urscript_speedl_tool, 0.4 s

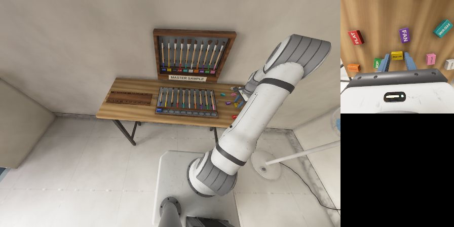R 489 645 517, 0 100 0, -12 0 99, 41. Base. Camera 655, 0 83 56, 100 0 0

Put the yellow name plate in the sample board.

speedl(in_tool([0.000, 0.001, 0.007, 0.02, 0.00, 0.00]), a=5)
rq_move(253)
set_base([0.000, 0.000, 0.000])
